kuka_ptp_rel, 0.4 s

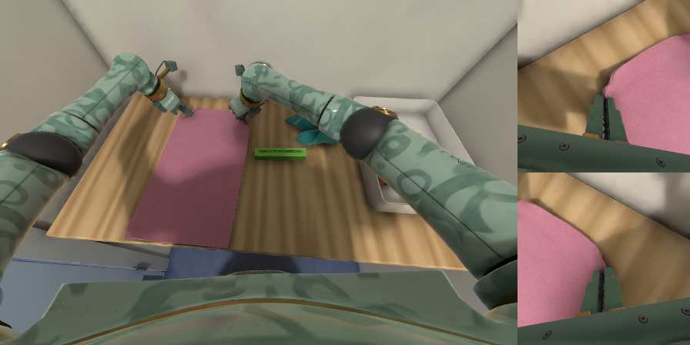R joints 79 -2 -75 47 78 -69 28, 669 43 18, 36 28 -89, 62 -78 1, 5. L joints 73 26 -54 48 97 -80 -18, 694 237 18, 28 -36 -89, -78 -62 0, 4. Torso joints 267. Base. Camera 162 -2 485, 50 -2 -86, -3 -100 0

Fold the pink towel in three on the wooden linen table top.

R: PTP_REL {A1 0.44, A2 0.16, A3 -0.26, A4 0.98, A5 0.20, A6 -1.16, A7 -1.53}
R: GRIP(3.1)
L: PTP_REL {A1 -0.32, A2 1.10, A3 -0.25, A4 2.85, A5 -0.70, A6 -0.15, A7 -0.93}
L: GRIP(2.7)
